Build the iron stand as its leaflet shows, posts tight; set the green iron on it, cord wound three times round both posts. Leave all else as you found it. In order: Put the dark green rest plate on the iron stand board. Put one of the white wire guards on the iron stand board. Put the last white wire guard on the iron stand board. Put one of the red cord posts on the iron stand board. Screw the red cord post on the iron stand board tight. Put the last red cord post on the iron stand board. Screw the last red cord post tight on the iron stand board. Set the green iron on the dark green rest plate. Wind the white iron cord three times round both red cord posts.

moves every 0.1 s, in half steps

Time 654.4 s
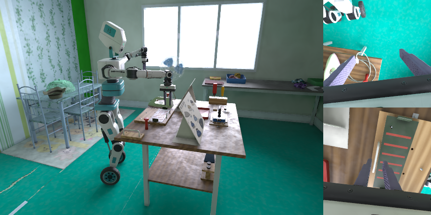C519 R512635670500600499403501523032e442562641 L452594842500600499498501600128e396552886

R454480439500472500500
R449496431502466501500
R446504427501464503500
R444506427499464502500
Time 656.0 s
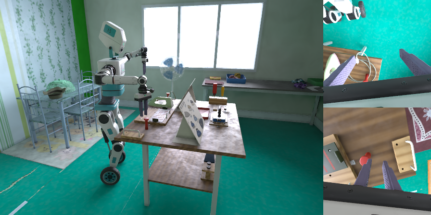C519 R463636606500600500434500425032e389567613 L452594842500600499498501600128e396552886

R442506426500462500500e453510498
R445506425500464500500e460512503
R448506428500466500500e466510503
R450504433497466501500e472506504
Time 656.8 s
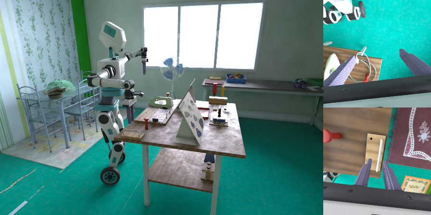C519 R444638581500600501471501404032e376570613 L452594842500600499498501600128e397552886

hold
R500500500
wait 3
R502502501
hold
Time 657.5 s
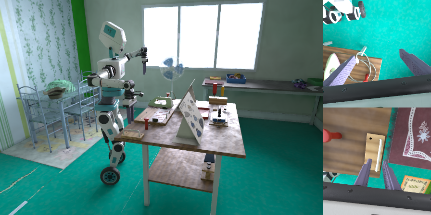C519 R445638581500600500471500404032e376570613 L452594842500600499498501600128e397552886

hold
hold
R501510498500498500500
R500522496
R499540493
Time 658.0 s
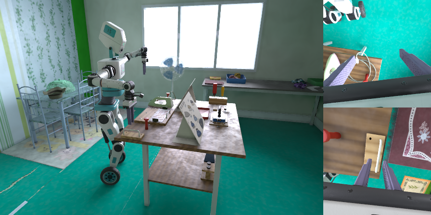C519 R444641580500600500472500404032e377570613 L452594842500600499498501600128e396552886

R499554493
R498556495
R499548497
R500536500
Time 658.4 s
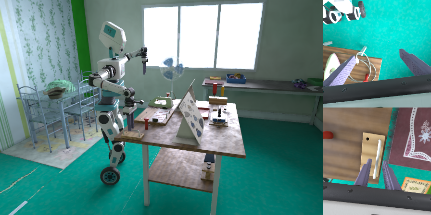C519 R444652579500600500472500404032e379570613 L452594842500600499498501600128e396552886

R500526500
R500514500
hold
hold
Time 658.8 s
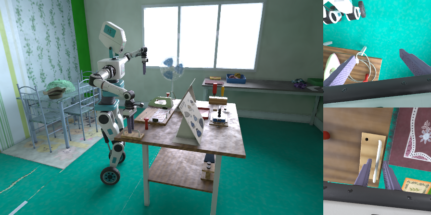C519 R444656579500600500472500404032e380570613 L452594842500600499498501600128e396552886

R500500500499500502468
R500500500
hold
hold
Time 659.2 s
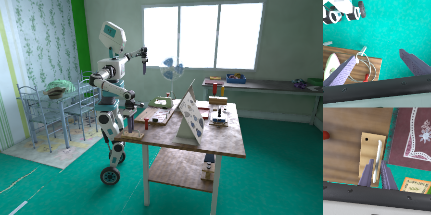C519 R444656579499600500472500404010e380570613 L452594842500600499498501600128e396552886

hold
hold
R500498500
R500488500
R500474500
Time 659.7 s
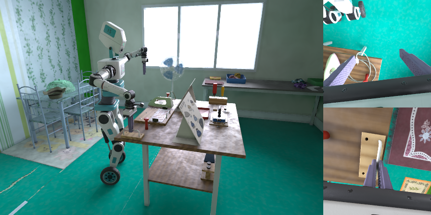C519 R444655579499600500472500404007e380570613 L452594842500600499498501600128e397552886

R500456500
R500440500
R502426501
R502422505500498500500
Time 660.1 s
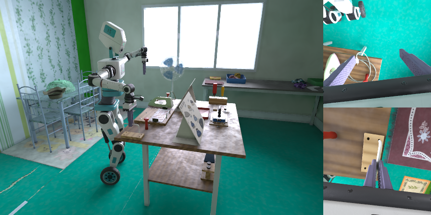C519 R444642579500600500472500404007e377569613 L452594842500600500498500600128e397552886

R505426515500494500500
R508438527500488500500
R515460543502480501500
R520482556502476501500e504506500 Le500498500
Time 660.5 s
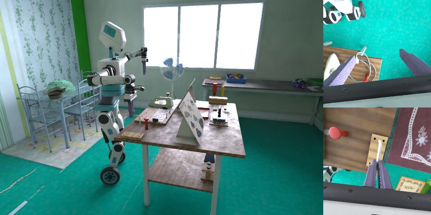C519 R446630584500600500479500402007e377569613 L452594842500600500498500600128e397552886

R524494571500470500500
R528498579500466500500
R526500583502466501500
R527500581502466501500
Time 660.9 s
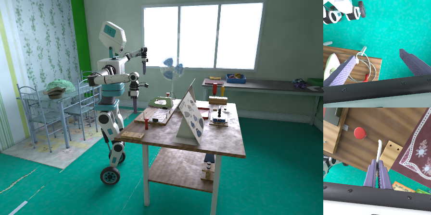C519 R451628600500600499502499400007e378569613 L452594842500600500498500600128e396552886

R527500581502464501500
R528500583502464501500
R528500583503466499500
R527500581503466499500
